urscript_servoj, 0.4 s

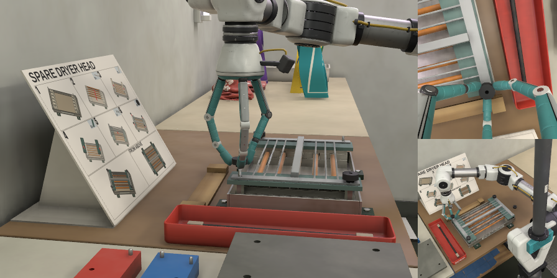R joints 104 -7 -82 61 -88 99 -160, 535 213 83, 0 0 -100, 66 75 0, 21, tips 0 -18 199, 15 8 199, -14 8 199. Torso joints 253. Camera 368 1149 325, 22 -95 -21, -97 -23 0
servoj([1.8183, -0.1153, -1.4396, 1.0710, -1.5281, 1.7271, -2.7929])
rq_move(224)
set_thumb([0.000, -0.018, 0.199])
set_index([0.015, 0.008, 0.199])
set_middle([-0.014, 0.008, 0.199])
set_torso([0.253])

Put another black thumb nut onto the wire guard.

servoj([1.8040, -0.1105, -1.4471, 1.0813, -1.5353, 1.7153, -2.7981])
rq_move(245)
set_thumb([0.000, -0.005, 0.194])
set_index([0.002, -0.002, 0.193])
set_middle([-0.001, -0.004, 0.193])
